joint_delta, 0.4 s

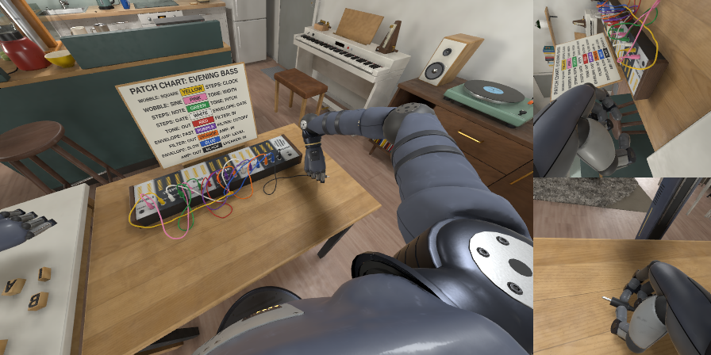R joints 85 45 -117 64 -64 99 49, 452 -407 41, -15 -29 -95, -87 49 -1, 0, tips 18 35 106, 19 56 108, 7 45 63, -10 42 57, -22 42 51. L joints 2 102 -27 105 -18 24 42, 507 439 175, 70 12 -71, -18 98 -1, 11, tips 17 -28 106, 17 -65 108, 6 -44 74, -10 -40 66, -22 -40 60. Torso joints 660. Base. Camera 121 -28 605, 58 -24 -78, -38 -93 0

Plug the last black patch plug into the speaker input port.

R521609588537594452425499t501510496i502490494m500500500r500500500l500500500 L498499503499499501501501t500501500i499500500m500500499r500500500l500500500
